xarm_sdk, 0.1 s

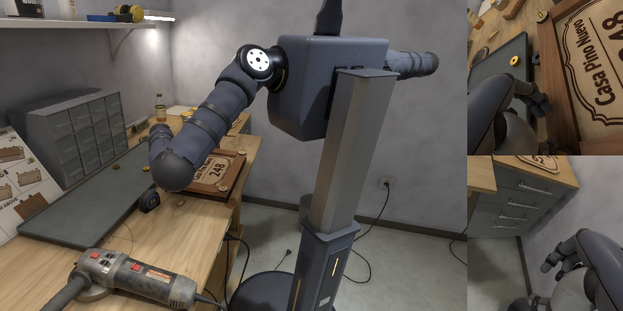R 454 -430 163, 0 0 -100, 98 19 0, 18, tips 15 24 125, 15 69 126, 6 44 74, -9 40 66, -21 39 60. L 343 380 69, 0 0 -100, -91 42 0, 32, tips 10 -27 123, 23 -73 125, 7 -74 125, -10 -40 66, -22 -39 60. Base. Camera -552 575 586, 80 -40 -45, -43 -90 4
right.set_servo_cartesian([454.2, -429.5, 162.6, -179.9, -0.1, 101.2])
right.set_gripper_position(155)
right.move_thumb(15.2, 24.1, 124.5)
right.move_index(15.4, 69.5, 125.6)
right.move_middle(5.9, 43.8, 74.3)
right.move_ring(-9.5, 39.7, 65.6)
right.move_little(-21.3, 38.9, 59.9)
left.set_servo_cartesian([343.3, 379.6, 68.8, -179.8, 0.0, -115.0])
left.set_gripper_position(280)
left.move_thumb(10.2, -27.1, 123.2)
left.move_index(23.2, -73.5, 125.4)
left.move_middle(6.6, -73.8, 124.8)
left.move_ring(-9.7, -40.2, 65.7)
left.move_little(-21.7, -39.0, 59.8)
base.move(0.0, 0.0, 0.0)

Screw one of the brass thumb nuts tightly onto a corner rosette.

right.set_servo_cartesian([452.8, -430.2, 162.9, -180.0, -0.1, 101.2])
right.set_gripper_position(156)
right.move_thumb(15.0, 24.5, 124.6)
right.move_index(15.0, 68.9, 125.6)
right.move_middle(5.9, 43.9, 74.6)
right.move_little(-20.9, 39.0, 59.1)
left.set_servo_cartesian([326.5, 372.3, 68.8, -179.9, -0.1, -114.7])
left.set_gripper_position(327)
left.move_thumb(19.2, -21.1, 124.2)
left.move_index(23.2, -73.7, 125.4)
left.move_middle(6.7, -73.7, 124.8)
left.move_ring(-9.8, -40.0, 65.3)
left.move_little(-21.5, -39.0, 59.9)
